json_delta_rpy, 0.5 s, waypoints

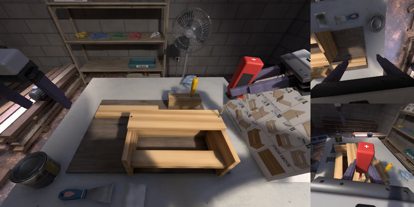R 454 -245 320, 30 79 -54, 94 -34 2, 42. L 409 326 290, 26 0 -96, 1 100 0, 112. Base. Head 0 43. Camera 150 1 531, 73 0 -68, 0 -100 0

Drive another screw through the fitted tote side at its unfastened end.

{"right": {"position": {"x": 2.3, "y": 1.3, "z": -22.0}, "rotation": {"roll": -0.6, "pitch": 1.1, "yaw": -0.3}, "grip": 0.25}, "left": {"position": {"x": 2.3, "y": -0.8, "z": -0.8}, "rotation": {"roll": 0.1, "pitch": 0.2, "yaw": 0.0}}, "base": {"forward": 0.1, "left": 0.0, "turn_left": 0.0}, "head": {"pan": 0.1, "tilt": 0.0}}
